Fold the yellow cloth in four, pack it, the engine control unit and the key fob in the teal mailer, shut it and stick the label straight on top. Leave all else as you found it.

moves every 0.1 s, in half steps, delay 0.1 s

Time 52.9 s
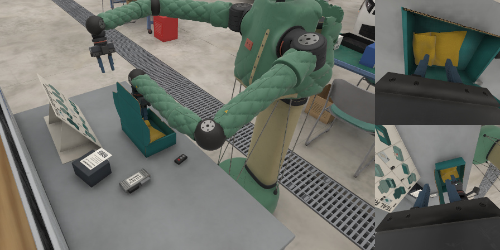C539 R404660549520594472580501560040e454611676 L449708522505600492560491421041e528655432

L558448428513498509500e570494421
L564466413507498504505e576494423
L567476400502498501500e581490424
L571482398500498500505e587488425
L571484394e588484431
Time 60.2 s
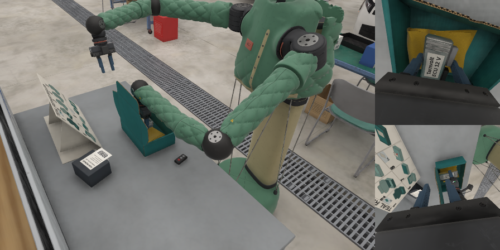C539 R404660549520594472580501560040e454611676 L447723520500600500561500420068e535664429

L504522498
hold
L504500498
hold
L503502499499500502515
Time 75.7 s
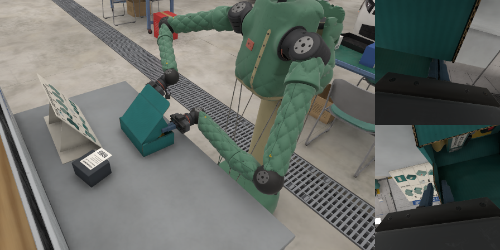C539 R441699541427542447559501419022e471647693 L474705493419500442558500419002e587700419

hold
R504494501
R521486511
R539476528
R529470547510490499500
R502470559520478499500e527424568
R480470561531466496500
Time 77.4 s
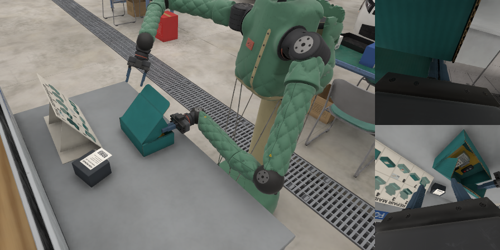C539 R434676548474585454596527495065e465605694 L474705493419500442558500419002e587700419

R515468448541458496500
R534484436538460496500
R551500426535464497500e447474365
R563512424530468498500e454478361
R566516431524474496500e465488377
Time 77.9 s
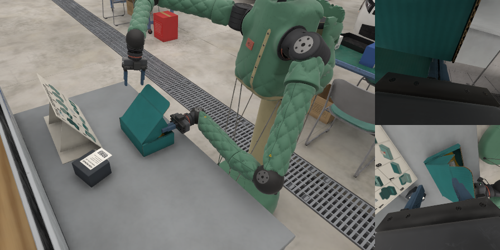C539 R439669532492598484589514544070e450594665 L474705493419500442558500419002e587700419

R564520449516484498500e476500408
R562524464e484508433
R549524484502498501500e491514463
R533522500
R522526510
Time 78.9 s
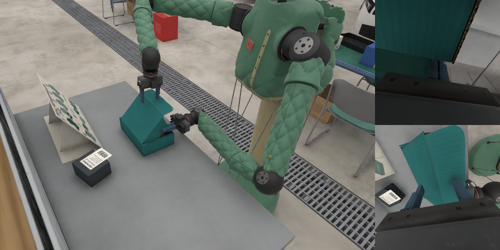C539 R458683521493600494582509557070e444597645 L474705492419499442558500419002e587700419

R491526492477500532500e501518513
R489522491475500534495e501526513
R488516490474500536500e501532513
R485514490474500536485e501536513
R485508490475500534500
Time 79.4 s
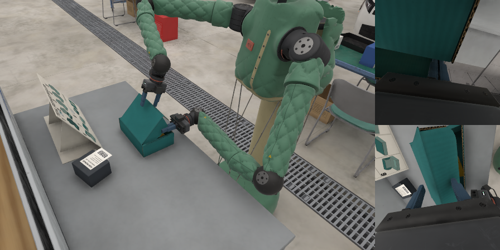C539 R456689520468592477576540552065e445602649 L474705492419499441559500419002e586701419

R489504491475500534482
R489504491480500530500
R484502487485502523484
R486504489490502515500
R494502494495500508490
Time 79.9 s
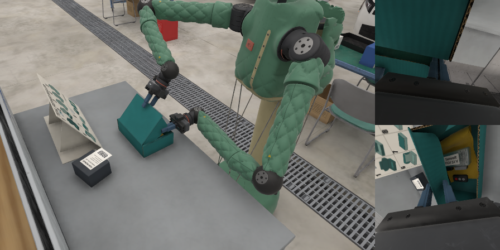C539 R453691518447576463563564544027e445611652 L473705492420500440560499420002e586701420

R499500497498500503491
hold
hold
hold
hold
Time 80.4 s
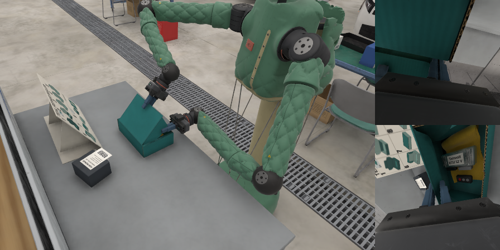C539 R451692517443572460559569541014e446612652 L473705492420500440560499420002e586701420

L503498499500500500500
hold
hold
hold
R502502501 L503498499502500501520
R503504502500500500503
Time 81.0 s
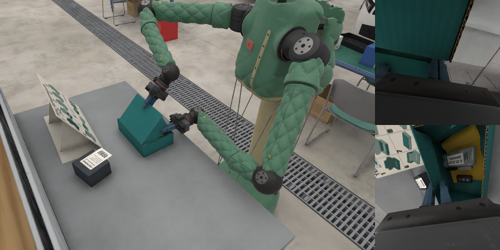C539 R451692517443572460559569541014e446612652 L473705492420500440560498420002e586701420

hold
R503504502500500500500 L508496503502502501500
R505506503 L532496523503504502500
R510512507 L560498544e514518511
R517520511499500502500 L575500553e517526521
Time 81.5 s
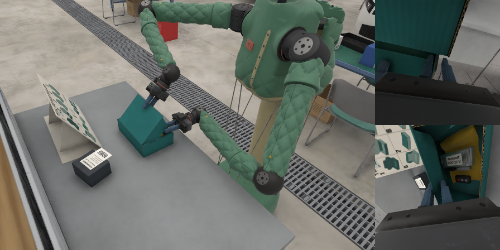C539 R452693518443572460559570541018e446613652 L478705495419500441559500419022e587702420

R522528514498500503505 L576498552498502499500e543546533
R523534515496500502500 L566494531498506492500e555532514
R523538515496500502500 L554490504498514482497e547494476
R521538511 L544486473495522471500e544450433
R520538510500500500506 L536486452492528461500e548424407
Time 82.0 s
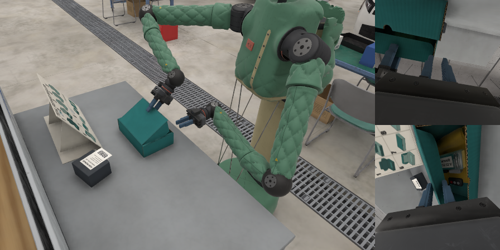C539 R457701521441569458557572540024e447619654 L494704503415507447552494415022e598708422

R516530508502500497500 L527482444492532457500e546406399
R512524508507500490509 L521482449493532455496e539400406
R512514508518500476500 L511482454493532455500e527396415
R512506510528500464510 L500484460494532458500e516394424
R514502511532500454500 L492486464494532458500e504396436
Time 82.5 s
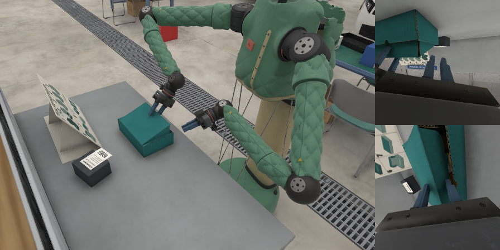C539 R461708523450579465564561546050e446621653 L499700490412538471519472406015e609685399

R515498510532500454509 L485486469493532455497
R515502510525502461500 L475484472493532455500
R517508511517500473506 L469486478493532455500
R516518513510500485500 L468486479493532455500
R512522510 L465484480493532455500
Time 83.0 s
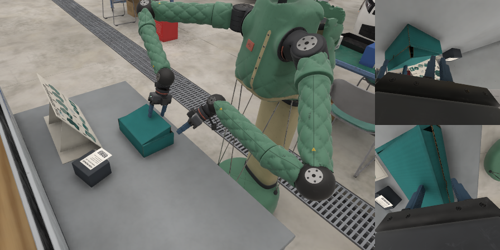C539 R464710526478596484579527555066e445611648 L493698482428569491479466408012e606660385

R509526508 L466484478493532455500
R506522506 L466484478493532455497e439426491
R503516502 L468484477493532455500e435434498
R503514502 L468482477493532455500
R503510502 L469482478493532455500
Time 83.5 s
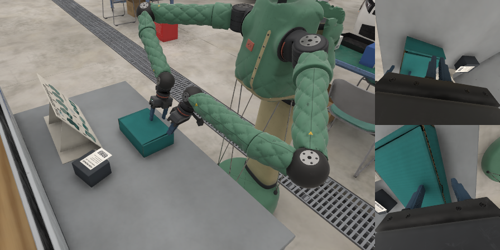C539 R465715526479597485579526555066e445615647 L484694475460592502442476422008e593641382

R503506502 L470482476492532457500
L471480474492532457500
L473480475493528460500
L483486486496518473503
L495494497498508489503
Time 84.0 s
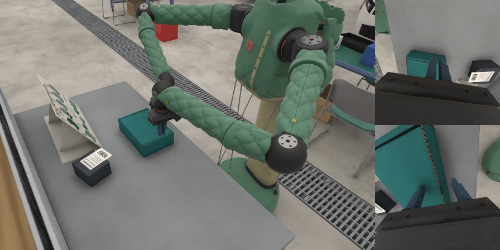C539 R465717526479597485579526555066e445616647 L475690468497600502418499442008e576630386

L504498501498502499497
hold
hold
hold
R500468500e498478496
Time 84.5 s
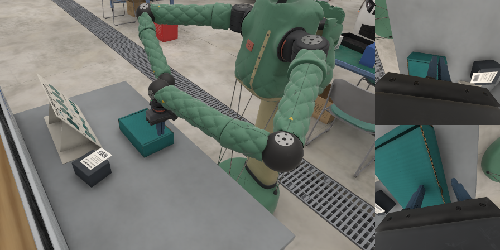C539 R466717527479597485579526555066e445616647 L475690468499600501417500444005e573629387

R496440495498498503497
R479436474492496509500
R462452452486494515492
R445462431481492521500
R434470419476488525495e493506467 Le492506505
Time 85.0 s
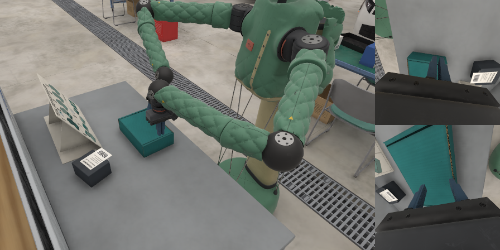C539 R460705520473593477575535556058e444610647 L476690468499600501417500444005e573629387

R430478414473488528500e494514465 Le492506505
R430482414472488529495e495522468
R431486415472488529500
R431490415473486530495
R432496418473486530500
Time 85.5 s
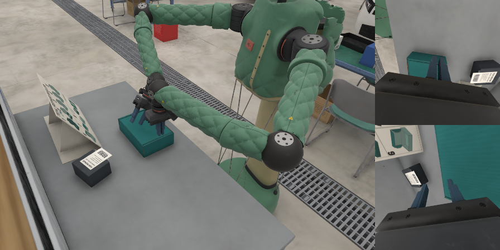C539 R441701497455576454557564551043e443613640 L475690468499600501417500444005e573629387

R433498416472486529495e501562462
R435506417470488531500e503574462
R435508420472488529500e507582459
R445518431479490522500e508576458
R456518447487494513500e507554457
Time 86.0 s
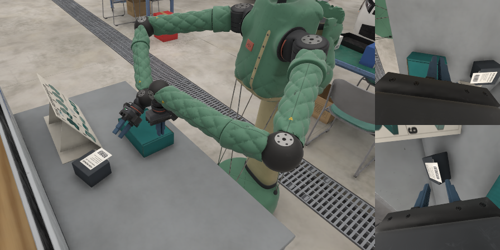C539 R423702475445550433532586539038e443629631 L475690468499600501417500444005e573629387

R479512470
hold
hold
hold
hold
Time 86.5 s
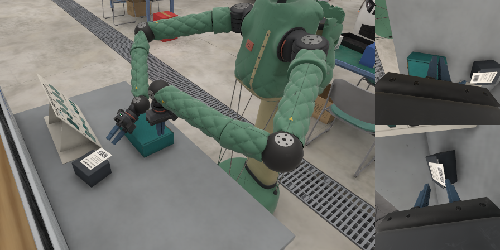C539 R418704469445546430528589536038e444635627 L476690468499600501417500444005e573629387

hold
R492514490497500501500
R484528477
R481532474
R479522474
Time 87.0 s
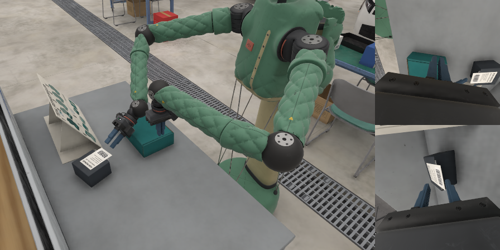C539 R416709466445545430528589535038e445638624 L475690468499600501417500444005e573629387

R480518475
R482514476500500500462
R490506486
R496500495
hold
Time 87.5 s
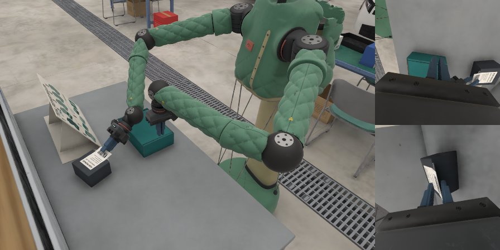C539 R411713460445545430528589535008e445642617 L475690468499600501417500444005e573629387

hold
hold
hold
R501486503e495482485
R501466503501502498500e493472486
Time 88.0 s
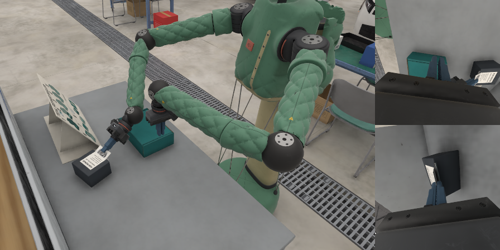C539 R411712460445544429527590534000e446642617 L475690468499600501417500444005e573629387

R499438502498506503500e494472491
R501428506494508506500e497482498
R507420512492510509500
R515432524491512511500
R533452545491512511500
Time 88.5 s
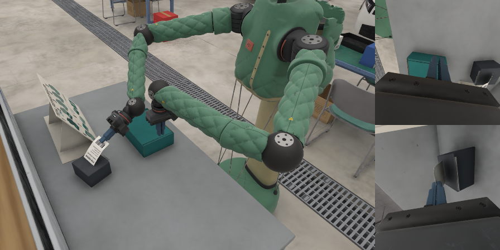C539 R412697461438539431525592529000e444636619 L476690468499600501417500444005e573629387

R547474567490512508500e507526548
R560492580491510506500e510530554
R568498587492510509500e513534561
R569502588492508509500e516536560
R569502588493508507500e518536560
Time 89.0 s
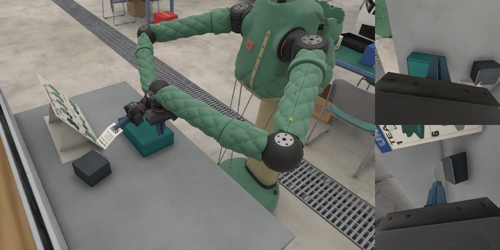C539 R426692479429529435521596520000e446641633 L475690468499600501417500444005e573629387

R569504588493508507500e521536559
R569504588493510507500e521534556 L496498507
R568510587493508507500e523532553 L471502538500498500500
R564514577494506506500e522530547 L442504574498496499500
R559520571495506504500e522530543 L426506592498496499500
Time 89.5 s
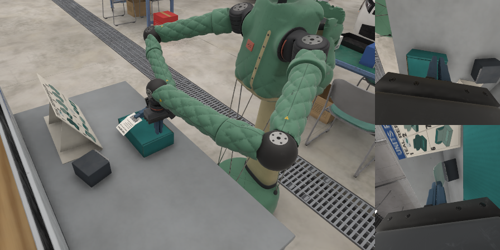C539 R442693500424521439516598514000e451649651 L473690471499600501417500443005e570630389

R553528565e521528537 L425506594498496499500
R553534558e520526535 L426504592500496500500
R548532548e519524529 L428504592500496500500
R532520528e512516515 L430504590499496502500
L435504582499496502500
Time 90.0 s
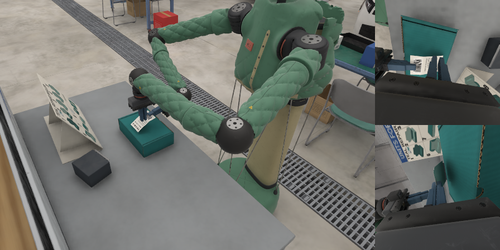C539 R457702517422519440515598511000e457655662 L451692498501600500420501440005e543633407

L460502550
L485498519
R504496498
hold
hold
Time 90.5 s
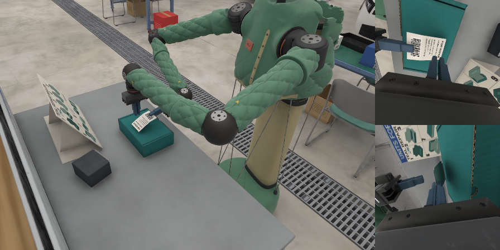C539 R457702517422519440515598511000e458656662 L444693507500600500421500439005e532634417

hold
R503516502501500503500 L509498504
R507532504 L516502505
R511540505499498502500 L513520502
R509534504e506516494 L507542500e499522509
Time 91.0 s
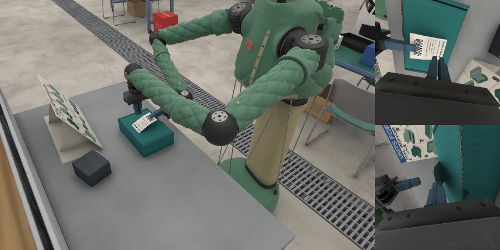C539 R458707518422518440514598511000e459658662 L445694508500600500421500439005e533635417

R508524503499500502500 L504558501e498528511
L503560499
L501554498
L503550499
L503544499
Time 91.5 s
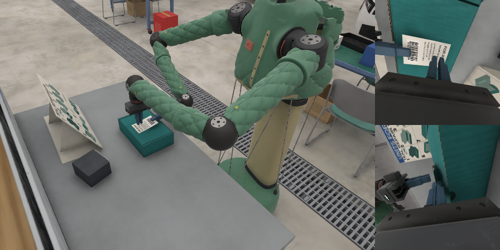C539 R459711518422517440513599510000e460661662 L445708508500600500421500439005e534641418

L504534498
L504518498
hold
L503506499
hold
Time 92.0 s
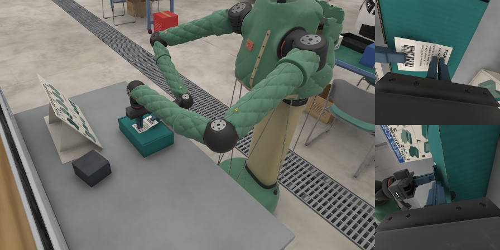C539 R459711518422517440513599510000e460661662 L445714508500600500421500439005e534645419

hold
hold
hold
R502496497
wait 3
R504498498500500500510
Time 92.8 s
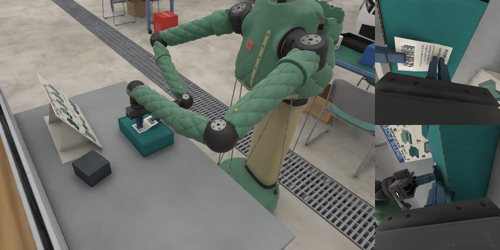C539 R459711518422517440513599510000e460661662 L445714508500600500421500439005e534645419

hold
hold
R502496497
hold
hold
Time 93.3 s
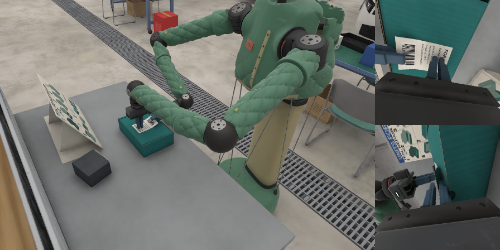C539 R459711518422517440513599510010e460661662 L445714508500600500421500439005e534645419

R515496507
R532492523
R544490538e510498525 L506506502500500500517
R543488544e509492530 L511506505
R516476549 L516506508500500500532
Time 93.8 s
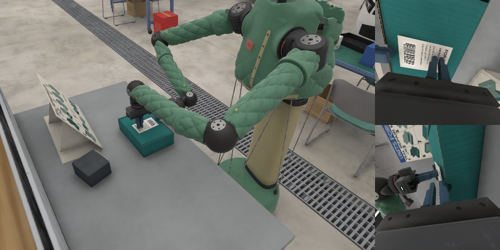C539 R465710524422517440514599510010e461661665 L446714508500600500421499439006e534645419

R480462561 L518506512
R451452571e515432591 L517506511501500498524
R441450576e521424592 L517506511
R438448577e529424595 L518506509501500498516
R442448574e537430591 L520506510
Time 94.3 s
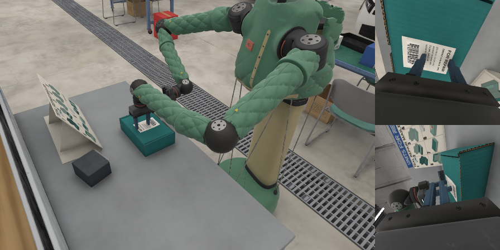C539 R457699542422517440514599510010e466648685 L449714511499600499421499439065e535645419

R456460560e534448569 L516506508501500498513
R480478527 L518506509502500497500
L515506507
hold
hold
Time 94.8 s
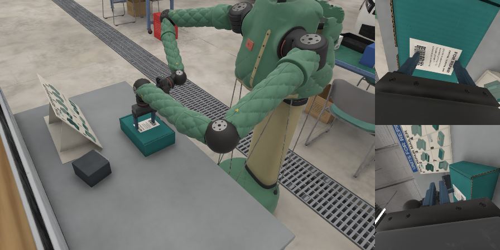C539 R449693551422517440514599510010e473638700 L452714513499600499421498439084e535646418

hold
R478476534500500500533 L507470500
R452458567500500500540 L509436497502500497504e494472494
R440446585502500501540 L520416484e506462480
R443448580502500501540 L536424471501500498512e521466468
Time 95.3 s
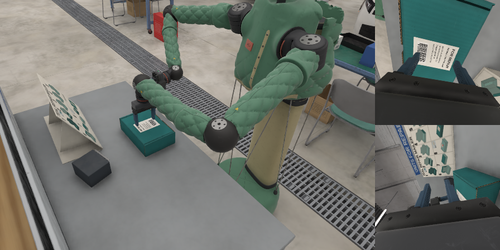C539 R443689558422517440514599510036e478633708 L452709512500600499421499439083e535643417

R439448580500500500540 L550430452e536466456
R444454571500500500535 L558436444500500500507
R465470546 L561438439
R489488517 L563440440501500498507
L563442440
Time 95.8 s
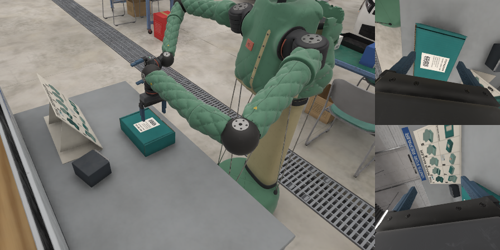C539 R430678577422517440514598511110e494620724 L466689499500600500421499439109e546633404

L559444443
L538462463
hold
hold
L502500501
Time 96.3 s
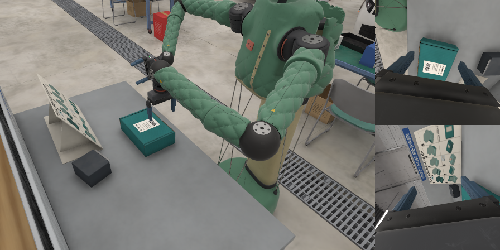C539 R429678577422517440513598511110e494620725 L475680490500600500421500439109e558628395

hold
hold
R505494496 L505496496
L505496496
R504496498
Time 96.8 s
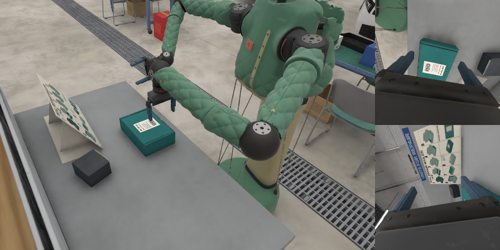C539 R429678577422517440514598511110e494620725 L475680490500600500421500439109e559628394

hold
L503498499
hold
hold
hold
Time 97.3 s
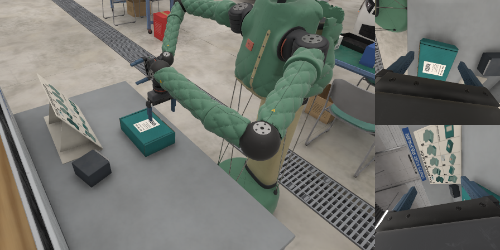C539 R429678577422517440514598511110e494620725 L476680489500600500421500439109e559628394

hold
hold
hold
hold
hold
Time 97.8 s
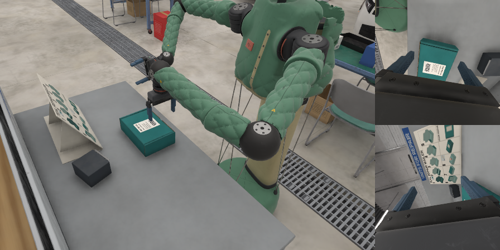C539 R429678577422517440514598511110e494620725 L476680489500600500421500439109e559628394

done
